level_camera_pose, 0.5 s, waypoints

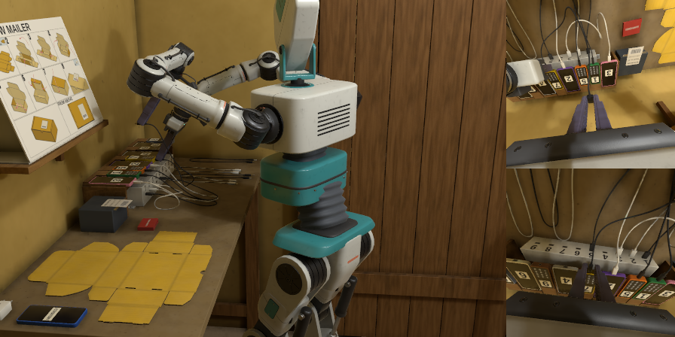R -347 583 1974, -48 88 6, -13 0 -99, 18. L -370 411 1819, -56 83 8, -13 0 -99, 15. Base. Camera 703, 0 31 95, 100 2 0
R413646743452588506487500401018 L407603705444583508487500401015 B500500500

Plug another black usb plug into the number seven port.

R433635743455589511475500403018 L407603705444583508487500401000
